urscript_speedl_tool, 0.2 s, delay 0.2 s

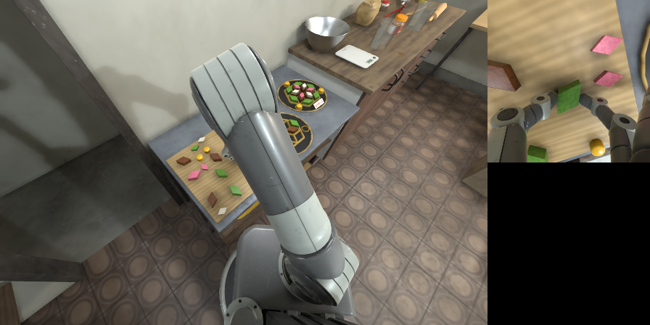R -21 741 507, 5 100 1, 96 -5 27, 32, tips 0 -29 176, 30 121 160, 0 26 179, -30 125 157. Camera 783, 0 84 54, 100 0 0

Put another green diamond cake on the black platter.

speedl(in_tool([0.004, 0.030, -0.103, 0.00, 0.00, 0.00]), a=5)
rq_move(228)
set_thumb([0.000, 0.005, -0.001])
set_index([0.000, -0.005, 0.006])
set_middle([0.000, 0.000, 0.000])
set_ring([0.000, -0.017, 0.011])
